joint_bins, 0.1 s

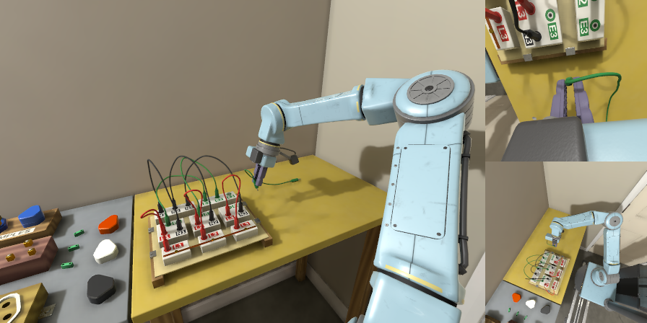R joints 63 45 79 101 -50 81 -96, 520 -63 100, -2 33 -94, 100 7 0, 10. Torso joints 349. Camera 0 198 426, 84 -35 -41, -39 -92 -4

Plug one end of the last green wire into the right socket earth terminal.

125 134 133 131 135 125 126 0 128
